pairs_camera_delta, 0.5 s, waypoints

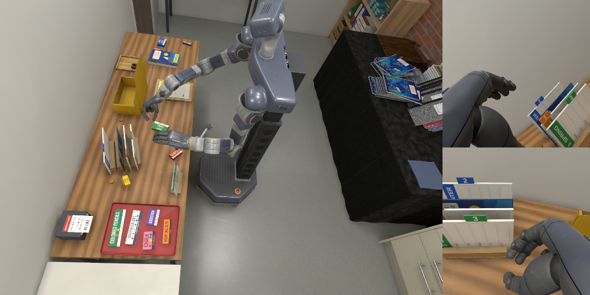R -395 -163 1380, -10 89 43, -99 -10 -2, 18, tips 15 30 124, 24 63 125, 6 63 126, -10 41 66, -22 39 59. L -252 -26 1148, -67 26 70, 70 53 48, 96, tips 15 12 123, 21 -106 124, 4 -106 125, -13 -107 122, -28 -104 102. Base. Camera 1322, 14 -51 -85

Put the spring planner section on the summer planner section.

R: position x=-80 y=+77 z=-86 rotation rx=+12.4 ry=-15.6 rz=-10.4 grip=+1 thumb thumb_x=+0 thumb_y=+0 thumb_z=+0 index index_x=+0 index_y=+0 index_z=+0 middle middle_x=+0 middle_y=+0 middle_z=+0 ring ring_x=+0 ring_y=+0 ring_z=+0 little little_x=+0 little_y=+0 little_z=+0 | L: position x=+0 y=+1 z=+0 | base forward=+0 left=+0 turn_left=+0.0
